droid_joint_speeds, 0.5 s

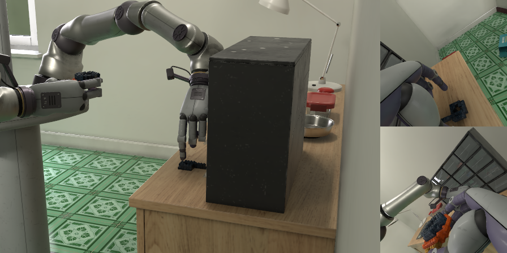R joints 5 65 51 67 86 -27, 569 -38 206, -62 78 -5, 79 62 0, 47, tips 17 15 137, 26 88 138, 6 68 138, -11 28 71. L joints -3 70 36 11 52 -56, 724 155 52, 0 -1 -100, -64 76 0, 42, tips 17 -7 137, 26 -94 138, 5 -36 98, -11 -30 88. Camera 1556 -564 435, -72 63 -29, 65 76 1

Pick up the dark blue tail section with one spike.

[0.00, 0.00, 0.00, 0.00, 0.00, 0.00, 0.69, 0.000, 0.000, 0.000, 0.000, 0.000, 0.000, 0.000, 0.000, 0.000, 0.000, 0.000, 0.000, 0.02, 0.05, 0.01, 0.02, -0.05, -0.03, 0.73, 0.000, -0.009, 0.000, 0.000, 0.011, 0.000, 0.000, 0.000, 0.000, 0.000, 0.000, 0.000]
